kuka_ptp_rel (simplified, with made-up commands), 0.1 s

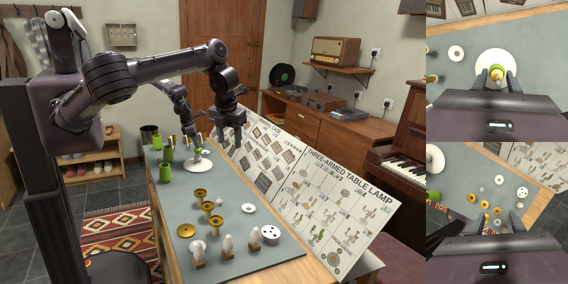R joints 145 54 -134 89 -81 30 87, 528 -362 369, 18 12 -98, 53 -85 -1, 54. L joints 101 33 -114 96 -57 -7 135, 572 118 145, 33 -10 -94, -29 -96 0, 42. Torso joints 759. Base. Camera 195 -1059 714, 34 85 -41, 93 -36 1

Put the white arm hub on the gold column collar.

R: PTP_REL {A1 -0.03, A2 -0.09, A3 -0.11, A4 0.02, A5 0.04, A6 -0.38, A7 -0.05}
R: GRIP(87.7)
L: PTP_REL {A1 0.13, A2 0.11, A3 0.10, A4 0.29, A5 -0.18, A6 -0.02, A7 0.16}
